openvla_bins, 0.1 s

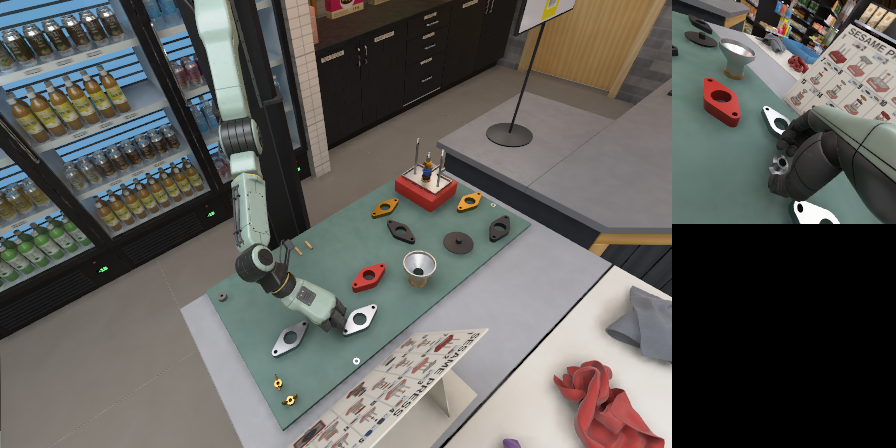R -25 244 895, 18 59 78, 88 26 -40, 42, tips 19 26 149, 31 87 150, 8 86 150, -14 49 80. Base. Camera 1685, -10 -69 -72

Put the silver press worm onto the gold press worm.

128 128 128 128 128 128 93 128 128 128 128 128 128 128 128 128 128 128 128 128 128 128
